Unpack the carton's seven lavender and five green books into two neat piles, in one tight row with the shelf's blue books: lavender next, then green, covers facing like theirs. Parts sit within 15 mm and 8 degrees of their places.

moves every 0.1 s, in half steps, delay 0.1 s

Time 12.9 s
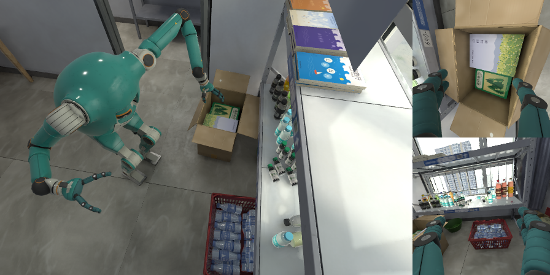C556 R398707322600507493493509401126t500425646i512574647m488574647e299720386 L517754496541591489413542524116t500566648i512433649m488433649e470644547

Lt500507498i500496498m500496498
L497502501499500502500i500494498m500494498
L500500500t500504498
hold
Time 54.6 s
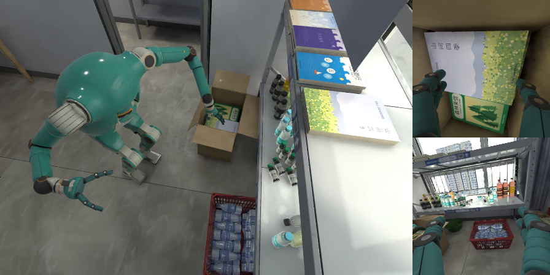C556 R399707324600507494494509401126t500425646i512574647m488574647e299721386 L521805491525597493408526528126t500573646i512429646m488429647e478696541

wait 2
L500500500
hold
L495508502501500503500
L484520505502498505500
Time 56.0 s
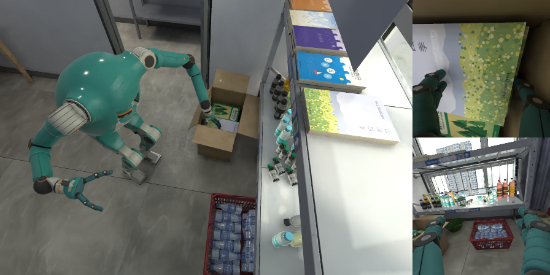C556 R399707324600507494494509401126t500425646i512574647m488574647e299721386 L516820492520598494406521527125t500571646i512429646m488429647e476706537

L518506496498500492500t500501499
L526500494496500486500i500500501
L530496491496500486500t500495502m500501500
L531494489497500489500t500490505
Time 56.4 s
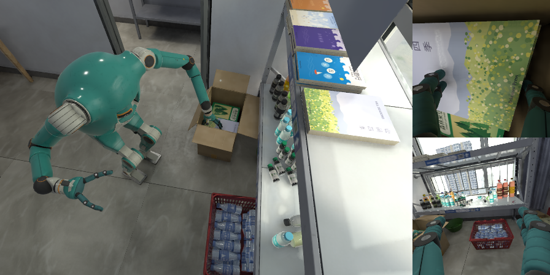C556 R399707324600507494494509401126t500425646i512574647m488574647e299721386 L519821492524597493407525526126t500583640i512428646m488428647e475708536

L519496494498500495500t500484507
L496498503500500500500t500481508
L480498507501500503500t500481507
L478498506t500484506
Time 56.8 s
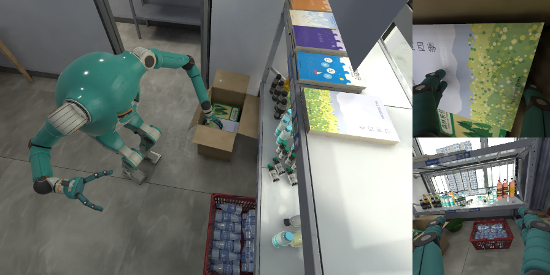C556 R399707324600507494494509401126t500425646i512574647m488574647e299721386 L519820491524597493407525526126t500575644i512429647m488429647e475708536

L484502505500500500500t500489503
L494508503
L505510498t500498500e505502491
L514504496499500497500t500501500
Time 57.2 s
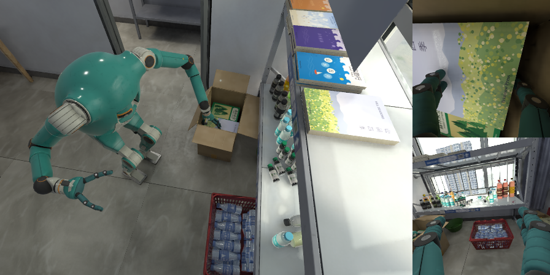C556 R399707324600507494494509401126t500425646i512574647m488574647e299721386 L516821492524597493407525526118t500564648i512428647m488429647e474708537

L519498494498500492500t500501500i500501500
L523492492494500486500t500501500
L525488491494502481500
L528486490494502478500
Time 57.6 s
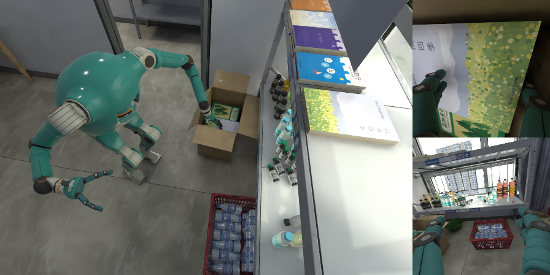C556 R399707324600507494494509401126t500425646i512574647m488574647e299721386 L519820492530595491409531526126t500576644i512429647m488429647e473709537

L528486490494500481500t500489504
Lt500486505
Lt500482507
Lt500479507
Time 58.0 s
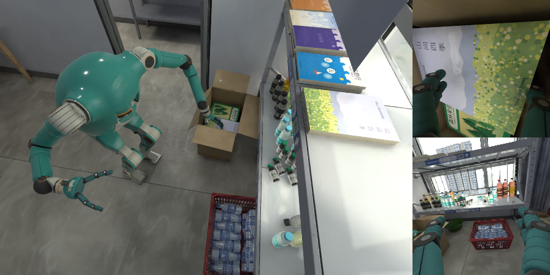C556 R399707324600507494494509401126t500425646i512574647m488574647e299721386 L520819491537592490411538525126t500582641i512429647m488429647e470710539

Lt500477508
L519490494t500475508
L519484494500500500500t500473508
L520476493t500472509
L520468493t500471508
L522462494t500469508
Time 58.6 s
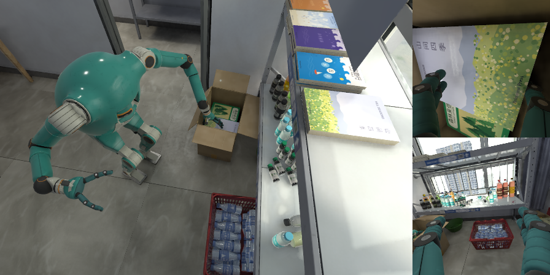C556 R399707324600507494494509401126t500425646i512574647m488574647e299721386 L520817491535593490410536525126t500580642i512429647m488429647e471708539

L524454493499500497500t500469508
L527444492498500495500t500468508
L528434490497502489500t500467508
L525434491494502481500t500465508
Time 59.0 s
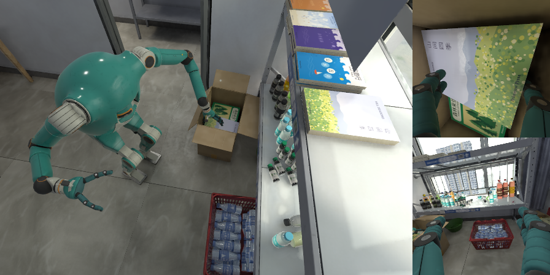C556 R399707324600507494494509401126t500425646i512574647m488574647e299721386 L520809491535593490410536525126t500579643i512429647m488429647e472703542

L523442492492500473500t500463508
L523446492490500467500t500462508
L521446491488502464500t500461507
L522440489487502461500t500461507e464498528
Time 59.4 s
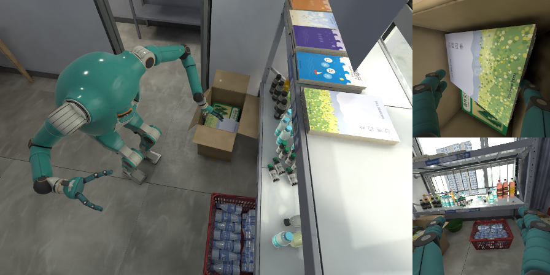C556 R399707324600507494494509401126t500425646i512574647m488574647e299721386 L519798492548587487416549524126t500578643i512429647m488429647e468698549

L527430487488502459500t500461507
L531424485487502457500
L531428485486500454500
L534434484484500453500
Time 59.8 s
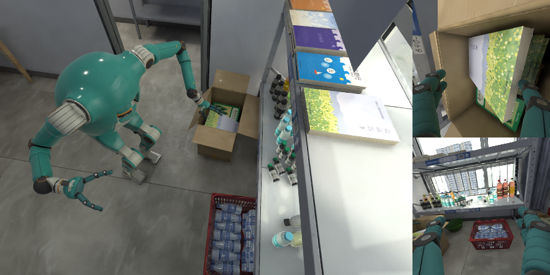C556 R399707324600507494494509401126t500425646i512574647m488574647e299721386 L518785492564574482429567521126t500575644i512429647m488429647e461694555

L534440484483500452500t500465506
L512454495486500458500t500486501e443540513
L505454496487500461500t500499500e448536508
L505460496488500464500t500505500
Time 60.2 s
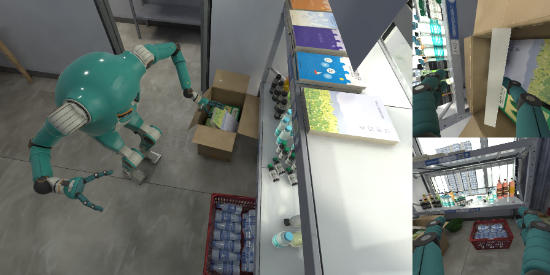C556 R399707324600507494494509401126t500425646i512574647m488574647e300721386 L524773490583550476452587514099t500546650i512429647m488429647e452699559

L505468496489500465500t500510499
L502476496494500474500t500511498
L499488497498500487500t500512498
Lt500510498
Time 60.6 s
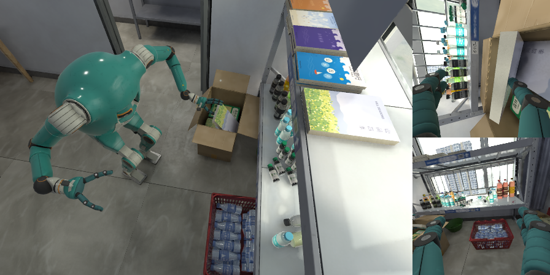C556 R399707324600507494494509401126t500425646i512574647m488574647e299721386 L524767490592530474471595508117t500563648i512429647m488429647e441707559

Lt500509498
Lt500506498
Lt500503498
hold
